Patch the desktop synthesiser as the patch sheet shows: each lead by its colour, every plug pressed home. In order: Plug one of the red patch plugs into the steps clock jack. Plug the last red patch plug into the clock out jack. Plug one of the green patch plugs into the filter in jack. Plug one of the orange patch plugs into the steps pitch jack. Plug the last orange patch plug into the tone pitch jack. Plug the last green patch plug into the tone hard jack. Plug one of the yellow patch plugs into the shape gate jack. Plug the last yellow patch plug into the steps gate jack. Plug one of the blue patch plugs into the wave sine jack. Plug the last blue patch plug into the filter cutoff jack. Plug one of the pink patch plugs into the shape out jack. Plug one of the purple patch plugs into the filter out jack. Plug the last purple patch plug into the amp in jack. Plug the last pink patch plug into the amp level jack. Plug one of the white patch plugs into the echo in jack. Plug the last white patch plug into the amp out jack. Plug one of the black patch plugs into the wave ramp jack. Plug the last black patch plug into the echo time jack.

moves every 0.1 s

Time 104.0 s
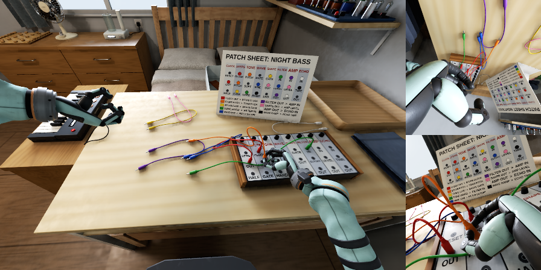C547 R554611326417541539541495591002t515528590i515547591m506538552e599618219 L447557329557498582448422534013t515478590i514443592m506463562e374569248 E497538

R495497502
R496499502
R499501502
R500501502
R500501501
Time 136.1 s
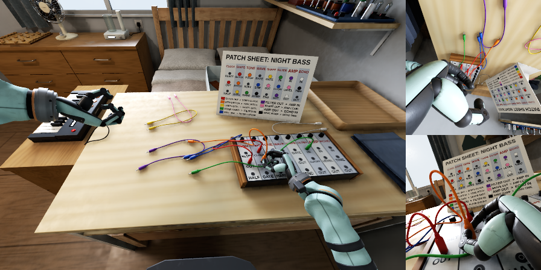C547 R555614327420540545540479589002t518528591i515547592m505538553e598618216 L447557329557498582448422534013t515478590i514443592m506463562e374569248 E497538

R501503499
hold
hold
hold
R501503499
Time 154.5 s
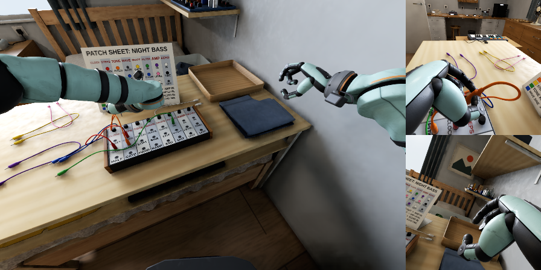C547 R555555347445573541489445583013t514522591i514557591m505537562e627571263 L424590360456564562582500558000t513471590i516453592m506462552e426527296 E497538

L524529488510475510500
L517534494509479509500
L511531498506484507500
L506524499504490504500
L504516498
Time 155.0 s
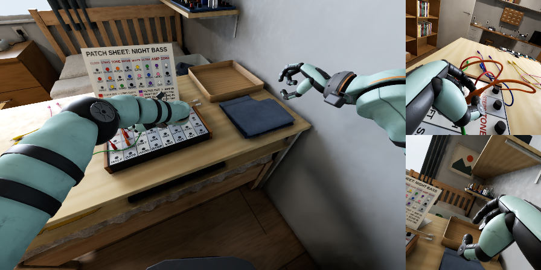C547 R554556347445573541489445583013t514522591i514557591m505537562e627571263 L433606357427547549556501583000t513471590i516453592m506462552e450550300 E497538

L502509497
L499503498
hold
L499499499
hold
L498499499501500500500
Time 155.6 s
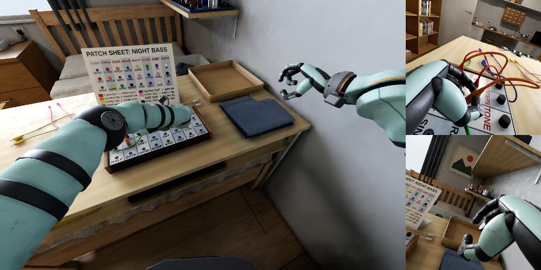C547 R554556347445573541489445583013t514522591i514557591m505537562e627571263 L433609357427547549556501583000t513471590i516453592m506462552e451553300 E497538

L497500501503500501500
L496502503504500501500
L496503504504500501500
L496502504504500501500
L496501502504500501500
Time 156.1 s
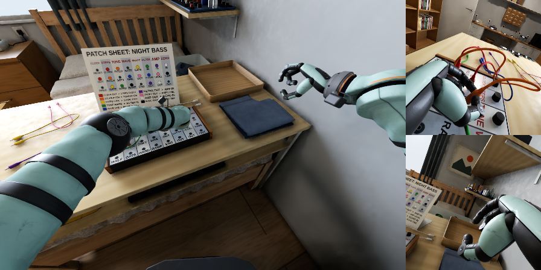C547 R554556347445573541489445583013t514522591i514557591m505537562e627571263 L432611360426542552556496583001t513471590i516453592m506462552e452557300 E497538

L497500500
L499499499
hold
hold
hold
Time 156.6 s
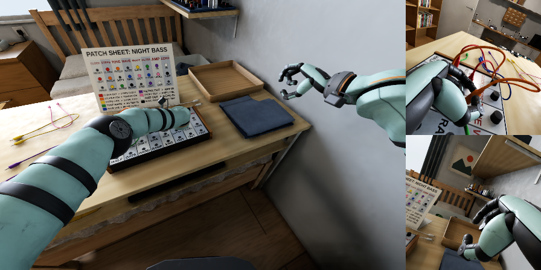C547 R554556347445573541489445583013t514522591i514557591m505537562e627571263 L432611361425541553556495583001t513471590i516453592m506462552e452558299 E497538

hold
L498498498
L497498498
hold
hold
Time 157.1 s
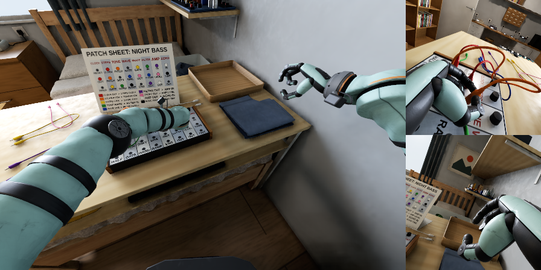C547 R554556347445573541489445583013t514522591i514557591m505537562e627571263 L431611361425541553556495583001t513471590i516453592m506462552e452558300 E497538

hold
hold
L498500497
hold
L497501498
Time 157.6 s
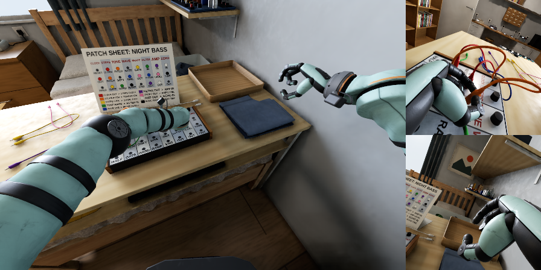C547 R554556347445573541489445583013t514522591i514557591m505537562e627571263 L431611360425541553556495583001t513471590i516453592m506462552e452558300 E497538

L497501498
L497501497
L497501497
hold
hold
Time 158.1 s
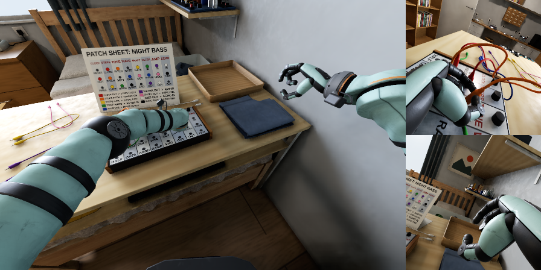C547 R554556347445573541489445583013t514522591i514557591m505537562e627571263 L430613360425541553556495583001t513471590i516453592m506462552e451559300 E497538

L499499498
hold
L501499497
L502498496
L503498496
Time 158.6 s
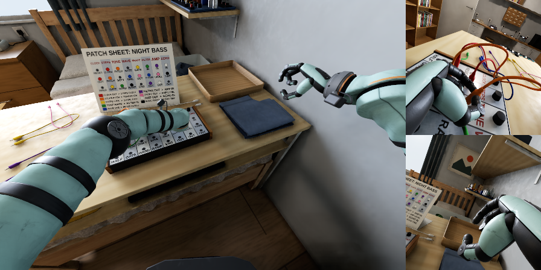C547 R554556347445573541489445583013t514522591i514557591m505537562e627571263 L431613360425541553556495583001t513471590i516453592m506462552e451558300 E497538

L504498496
L504498495
L504499495t504481489i504519486
L503499496
hold
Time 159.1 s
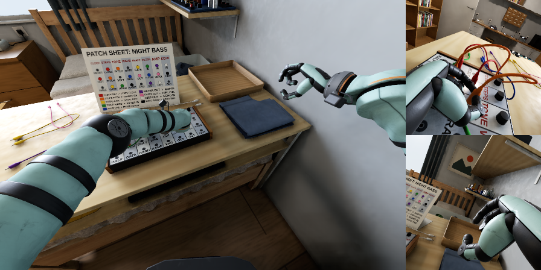C547 R555556347445573541489445583013t514522591i514557591m505537562e627571263 L432612359425540553556495583001t514471590i516453593m506462552e452558300 E497538

hold
Lt504480488
hold
hold
hold
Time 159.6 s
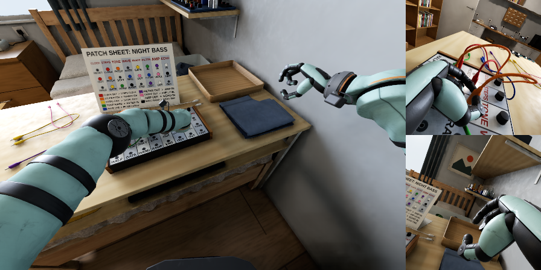C547 R555556347445573541489445583013t514522591i514557591m505537562e627571263 L432612359425540553556495583001t514471590i516453593m506462552e452558300 E497538

L501499497
L502499497
L502500497
L501501497i505520484
L501502498
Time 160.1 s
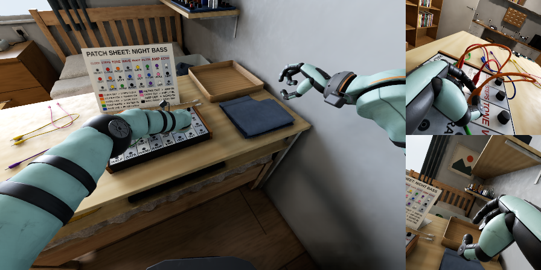C547 R555556347445573541489445583013t514522591i514557591m505537562e627571263 L433613358425540553556495583001t514471590i516453593m506462552e452558300 E497538

L501502498
L501502498
hold
hold
hold
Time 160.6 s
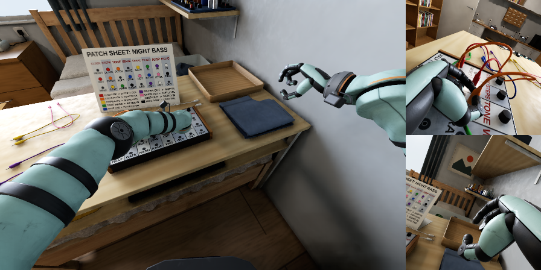C547 R555556347445573541489445583013t514522591i514557591m505537562e627571264 L433613359425540553556495583001t513471590i515453593m506462552e453559300 E497538

hold
L499499499500500500500
hold
hold
hold
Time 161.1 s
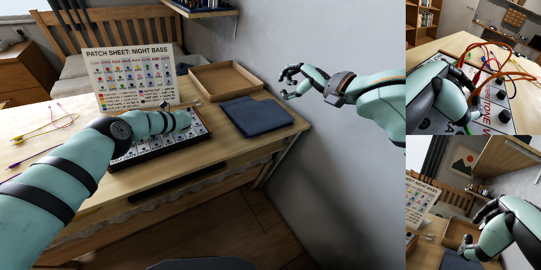C547 R555556347445573541489445583013t514522591i514557591m505537562e627571263 L433613358425540553556495583001t514471590i515453593m506462552e453559300 E497538

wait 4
Lm500500501
Lt503483490i504517487m500501502
Lt502494497i502506494m500501505
Lt501504500i500494498m500501506
L499498498t501507501i499491498
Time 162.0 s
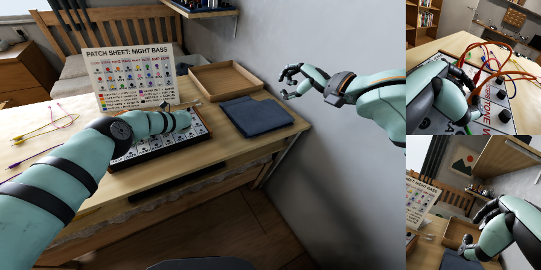C547 R555556347445573541489445583013t514522591i514557591m505537562e627571263 L433614358425540553556495583001t514471590i516452592m506463555e453559299 E497538

Lt500508502i498491500m499500505
Lt500505500m499500504
Lt500502500i499498501
Lt500500499
Li500501500
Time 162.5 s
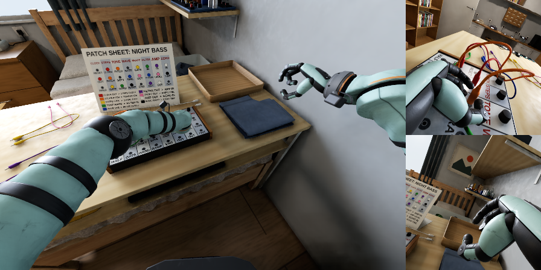C547 R554556347445573541489445583013t514522591i514557591m505537562e627571263 L433613358425540553556495583013t514478591i514443592m505463562e452558299 E497538

hold
L500500498497500498500
L501501497494500496500
L501500497493500495500
L500499497494500496500
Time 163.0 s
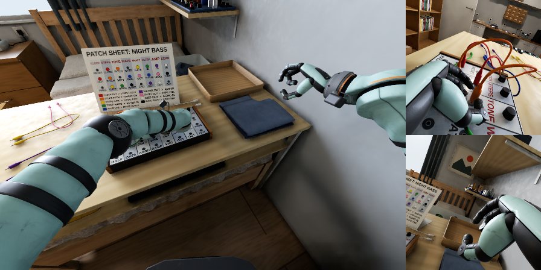C547 R554556347445573541489445583013t514522591i514557591m505537562e627571263 L433614358427548550556499583012t514478590i514443592m505463562e452558299 E497538

hold
hold
hold
L499498499
L498497499
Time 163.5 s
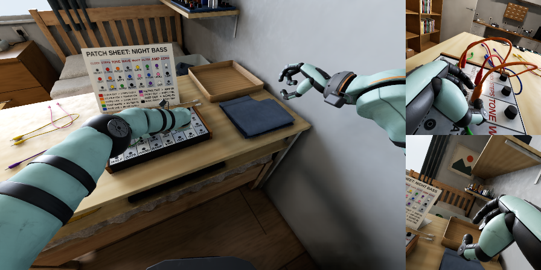C547 R554556347445573541489445583013t514522591i514557591m505537562e627571263 L433614358428550548556500583012t514478590i514443592m505463562e452558300 E497538

L498497499500501500500
hold
L498498498
hold
hold
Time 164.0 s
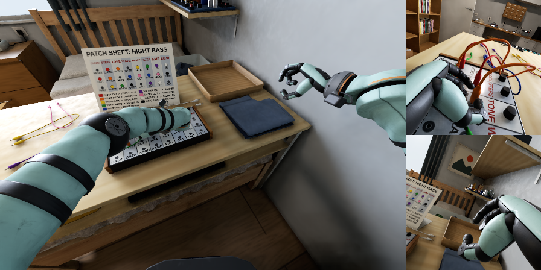C547 R554556347445573541489445583013t514522591i514557591m505537562e627571263 L433614358429550549556500583012t514478590i514443592m505463562e451557300 E497538

hold
Lt500498501i500503500
Lt501496501i501505500
Li501505500
Lt500497500i501506500
Li501506500
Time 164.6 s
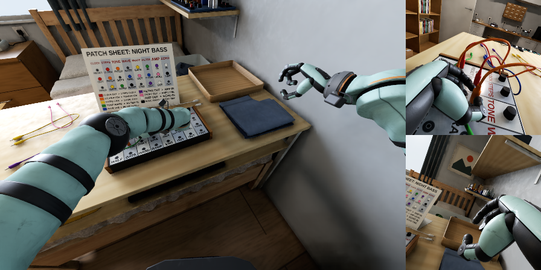C547 R554556347445573541489445583013t514522591i514557591m505537562e627571263 L433614358429550549556500583005t515474591i515449592m505463562e451557300 E497538

Lt499498499i500506499
Lt500498499i500504499
Lt500502499i500501499
Lt501494497i502509496m500500499
Lt502486493i503515491m500500497
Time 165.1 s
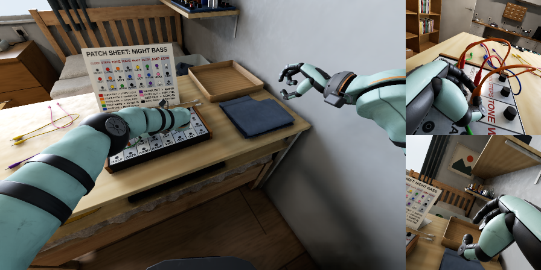C547 R555556347445573541489445583013t514522591i514557591m505537562e627571263 L433614358429550549556500583002t515473590i516453592m505463561e451557300 E497538

Lt502481490i504519487
Lt502481489i503519486m501500497
Li504520485m501500497
hold
Lt503481489m500500497
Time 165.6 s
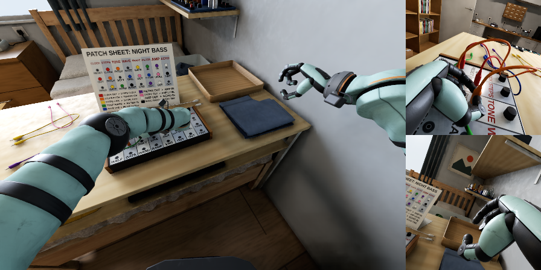C547 R555556347445573541489445583013t514522591i514557591m505537562e627571263 L433614358429550549556500583002t514472590i516452593m506463557e451557300 E497538

Lt503480488
hold
Li505521484m500500498
hold
hold
L499501499i505521484m500499499
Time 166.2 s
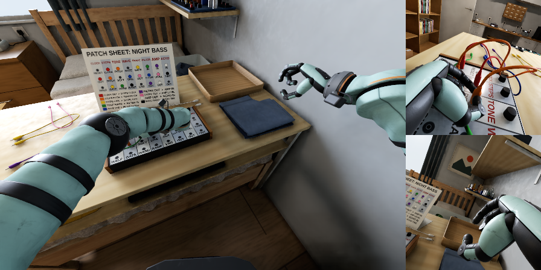C547 R555556347445573541489445583013t514522591i514557591m505537562e627571263 L433614358428550549556500583002t514472591i515452593m506463554e451557300 E497538

L499502499
L499503499
L499504499
L499505499
L499506500
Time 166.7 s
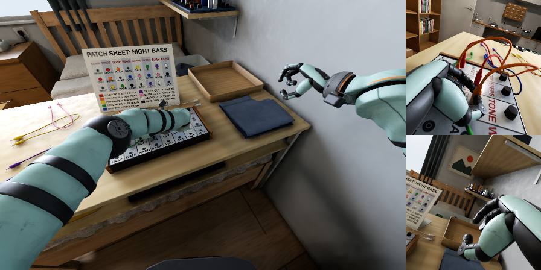C547 R554556348445573541489445583013t514522591i514557591m505537562e627571264 L433615358428550549556500583002t515472590i515452593m506462553e452558300 E497538

L499505500
L499505499
L499505499
L499504500
hold
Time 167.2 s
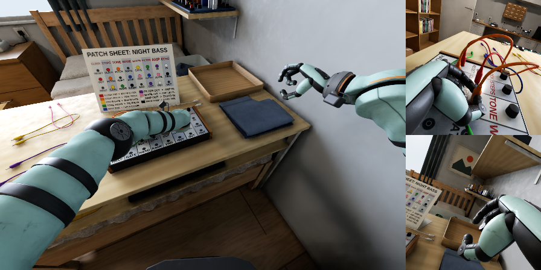C547 R554556348445573541489445583013t514522591i514557591m505537562e627572264 L433616359428550549556500583002t515472590i516452593m506462553e452560300 E497538

hold
hold
L499502500t502482490i504519486
L499501499t501491496i502509493m500501504
L500499499t499502499i499496497m500500505
L501497498t499507501i499491498m500502507
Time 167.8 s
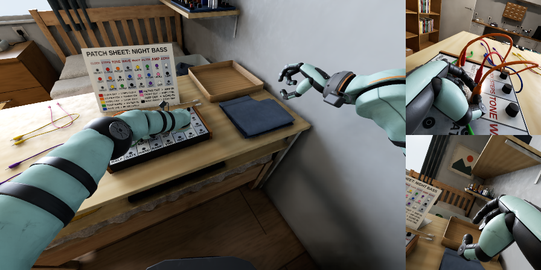C547 R554556348445573541489445583013t514522591i514557591m505537562e627571263 L433616358429550549557500582003t515472589i516450591m506463557e452559299 E497538

L504492495t498508502i497491499m500501506
L507486492t499506501i498493500m500500505
L510482489i499498501
L511479489
L511476490t500500499i500501500
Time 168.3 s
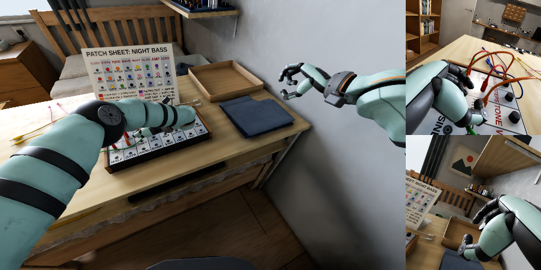C547 R555556347445573541489445583013t514522591i514557591m505537562e627571263 L439608354429550549557500582013t514478591i514443592m506463563e452550300 E497538

L509475491
L504481494
L498486496499500499500
L494485496497504497500
L491482496495510494500
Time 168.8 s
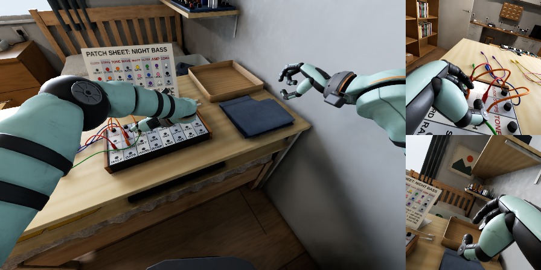C547 R554556347445573541489445583013t514522591i514557591m505537562e627571263 L440598352433554551561500579013t514478590i514443591m506463563e449538300 E497538

L489480495492516491500
L488480494489520489500
L485483494487522489500e454476489
L483486493486523490500
L481489493485523492500
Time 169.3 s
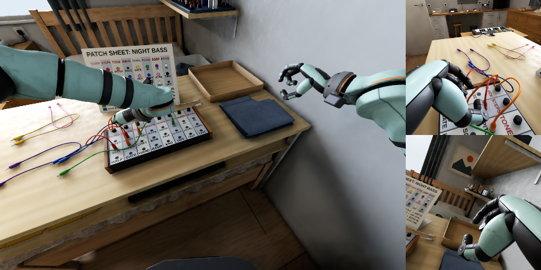C547 R555556347445573541489445583013t514522591i514557591m505537562e627571263 L433590349469576557588500548013t514478590i514443591m506463563e425522294 E497538

L480492493485522493500
L480493493484522494500
L480495493483523496500
L480496493484523498500
L480497494484522499500
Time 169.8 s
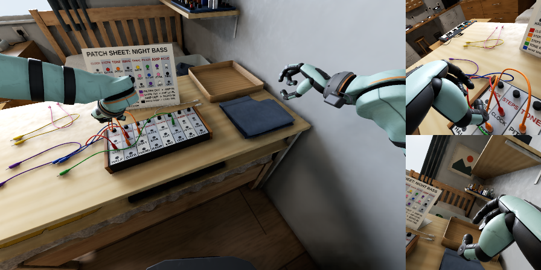C547 R555556347445573541489445583013t514522591i514557591m505537562e627571263 L424588345497593537600501505013t514478590i514443591m506463563e405516282 E497538

L480498494483522500500
L481499494483523501500
L482499494484523503500
L483499493484523505500
L483499493484523507500
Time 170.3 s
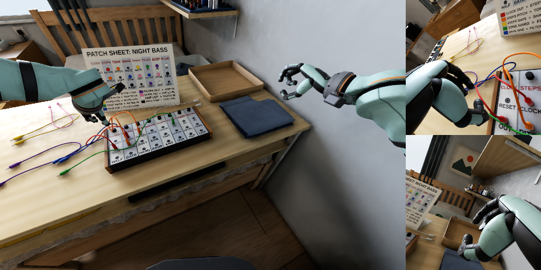C547 R555556347445573541489445583013t514522591i514557591m505537562e627571263 L414589341501600504592500461013t514478590i514443591m506463563e397514274 E497538

L483500494485523508500
L483500494486522509500
L484500493487522510500
L485501492488523511500
L484502492489523512500
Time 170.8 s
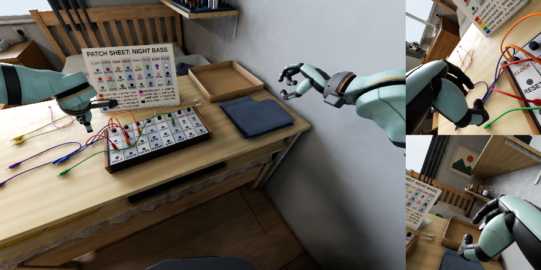C547 R555556347445573541489445583013t514522591i514557591m505537562e627571263 L404590336479596482566500425013t514478590i514443591m506463563e394512270 E497538

L484502492490523514500e493505496
L485502492491522514500e492506495
L487503493493517511500
L490503493496512508500
L492501495499507505500
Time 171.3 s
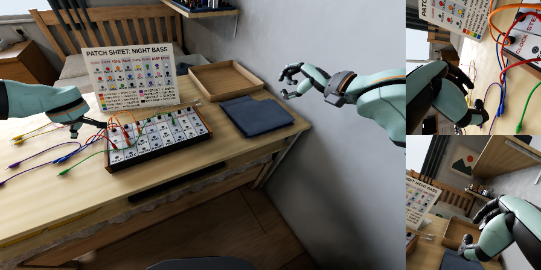C547 R555556347445573541489445583013t514522591i514557591m505537562e627571263 L397591333454587481538500408013t514478590i514443591m506463563e391513266 E497538

L494500496
L496499497
hold
L500499499
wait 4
L501499499
